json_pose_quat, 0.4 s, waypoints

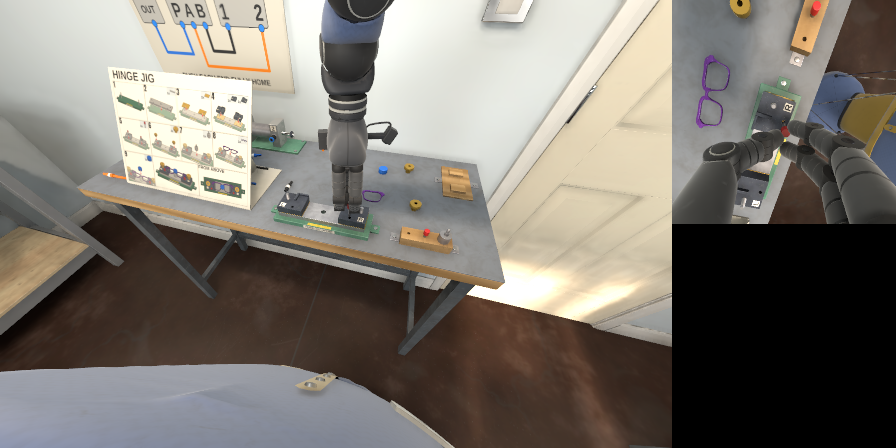R 469 142 97, -5 -4 -100, -93 -36 6, 0, tips 0 -11 176, 15 14 179, -15 5 176. Base. Camera 127 27 426, 61 25 -75, 38 -93 0
{"arm": {"position": [0.469, 0.142, 0.097], "rotation": [0.032, 0.825, -0.564, -0.009], "gripper": 0.000, "thumb": [0.000, -0.011, 0.176], "index": [0.015, 0.014, 0.179], "middle": [-0.015, 0.005, 0.176]}, "base": [0.000, 0.000, 0.000]}

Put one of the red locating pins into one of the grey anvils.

{"arm": {"position": [0.469, 0.143, 0.088], "rotation": [0.033, 0.825, -0.565, -0.007], "thumb": [0.000, -0.005, 0.174], "index": [0.015, 0.004, 0.175]}, "base": [0.000, 0.000, -0.001]}
